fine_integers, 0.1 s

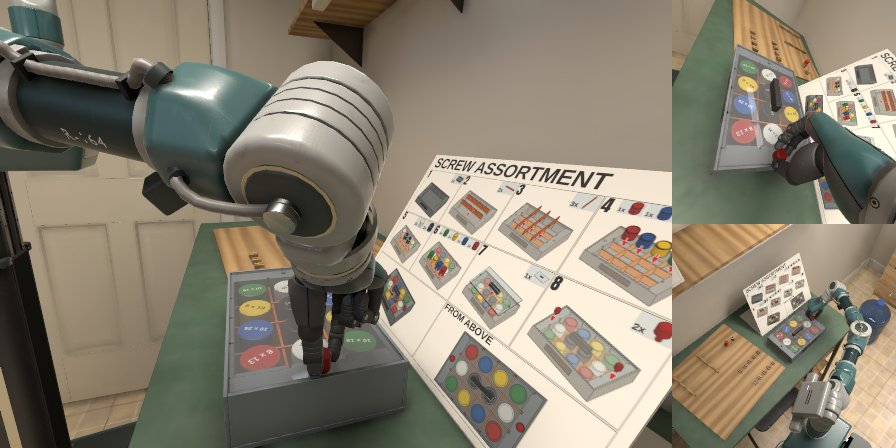R 392 -628 961, -2 2 -100, 59 81 0, 11, tips 17 33 124, 24 59 125, 5 59 125, -10 43 56, -22 42 51. Base. Camera 284 -881 1162, 42 88 -25, 91 -42 3
39176,-62822,96069,-9685,-29641,-135,1103,1682,3304,12411,2411,5940,12546,464,5873,12533,-999,4331,5589,-2154,4185,5077,0,0,0

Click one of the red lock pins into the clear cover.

39289,-62764,96155,-9692,-29659,-158,1290,1682,3203,12411,2411,6140,12546,364,6073,12533,-1014,4356,5566,-2119,4141,5119,3,1,3
